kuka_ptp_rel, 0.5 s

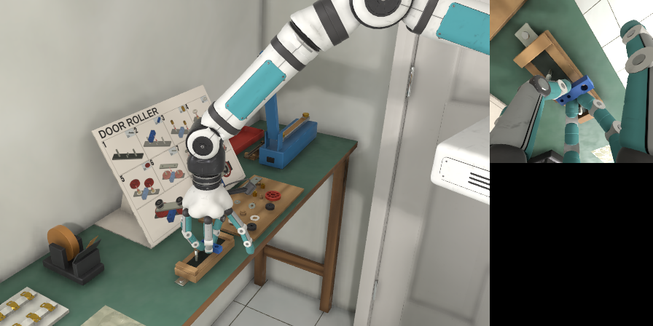R joints -43 63 75 0 42 -64, 528 430 43, 0 0 -100, -28 96 0, 15, tips 0 -14 147, 89 -29 145, 9 13 146, -9 13 146, -89 -29 145. Torso joints 770. Camera -153 959 665, 65 -61 -44, -68 -73 1

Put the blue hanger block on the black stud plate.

PTP_REL {A1 -0.05, A2 0.78, A3 -0.33, A4 0.07, A5 -0.40, A6 -1.17}
GRIP(0.1)
